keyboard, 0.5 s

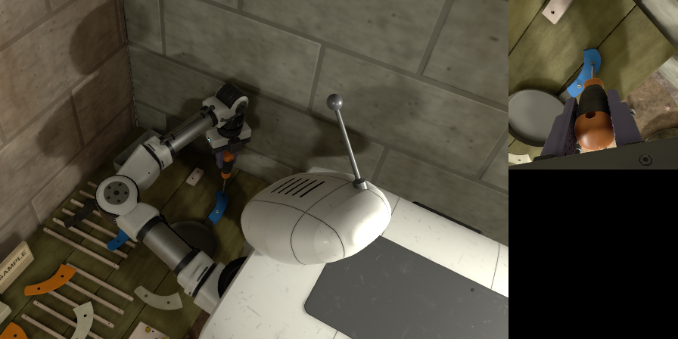R 17 1050 928, -1 100 0, 88 1 48, 30. Base. Camera 1237, 7 76 65, 100 -9 0

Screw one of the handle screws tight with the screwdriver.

> d1 w2 i1 q61 x9
